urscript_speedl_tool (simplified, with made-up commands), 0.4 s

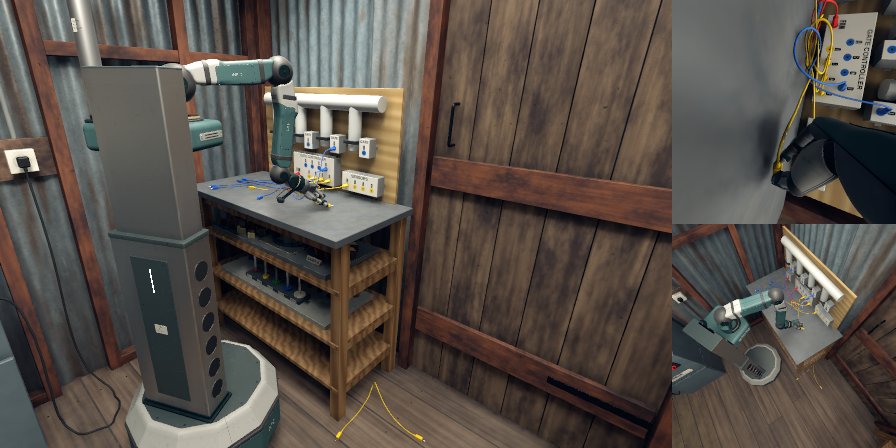R -38 454 1424, 76 63 -15, 18 1 98, 0, tips 11 36 124, 17 57 125, 7 45 64. Base. Camera 1325, 0 35 93, 100 -1 0

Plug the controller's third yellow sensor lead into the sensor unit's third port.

speedl(in_tool([-0.193, 0.018, -0.090, 0.04, -0.13, -0.33]), a=5)
rq_move(255)
set_thumb([-0.007, -0.012, 0.007])
set_index([-0.002, 0.010, 0.006])
set_middle([0.000, 0.000, 0.000])
set_base([0.000, 0.000, 0.000])
